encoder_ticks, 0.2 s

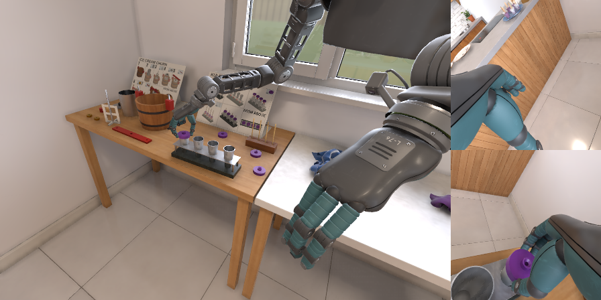R joints -14 27 2 99 15 -49 18, 459 -404 112, 1 0 -100, 98 -21 1, 44, tips 15 16 124, 24 76 125, 5 75 124, -10 43 56. L joints 2 37 -5 126 27 -84 25, 480 296 336, 0 0 -100, -100 0 0, 96, tips 15 12 123, 21 -106 124, 4 -106 125, -13 -107 122. Torso joints 546. Base. Camera 694 393 562, -41 -73 -54, -89 46 6
1892,2350,2075,3175,2223,1491,2258,44,15,16,124,24,76,125,5,75,124,-10,43,56,2070,2475,1992,3485,2352,1096,2329,96,15,12,123,21,-106,124,4,-106,125,-13,-107,122,546,0,0,2048

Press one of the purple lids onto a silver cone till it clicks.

1898,2353,2074,3177,2226,1479,2258,31,15,21,123,24,73,125,5,73,124,-10,43,56,2072,2475,1992,3485,2353,1095,2329,96,15,12,123,21,-106,124,4,-106,125,-13,-107,122,546,0,0,2048
